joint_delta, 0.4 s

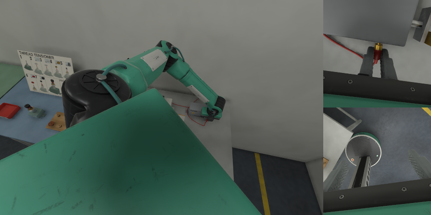R joints -24 132 34 114 -54 78 -139, 488 -310 595, 0 0 -100, 0 -100 0, 110. L joints 66 37 -111 80 -117 54 -77, 584 279 45, 10 10 -99, 70 -72 0, 13. Torso joints 916. Base. Head 57 56. Camera 95 59 845, 30 47 -83, 84 -54 0

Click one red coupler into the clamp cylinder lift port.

R499501500499500500500500 L500500501492505498490488 B500500500
